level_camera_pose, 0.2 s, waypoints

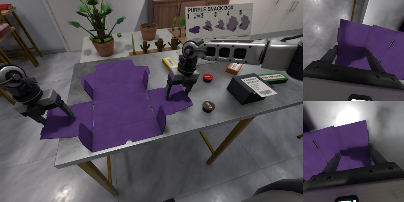R 113 418 437, -15 99 -4, 95 15 27, 85. L -355 420 304, 15 99 4, 95 -15 27, 86. Base. Camera 441, 0 73 69, 100 0 0
R528605359485599496595515527085 L411605326515599504595485527086 B500500500

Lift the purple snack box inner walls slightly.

R527597359481598495594520527075 L413597327519598505594480526074
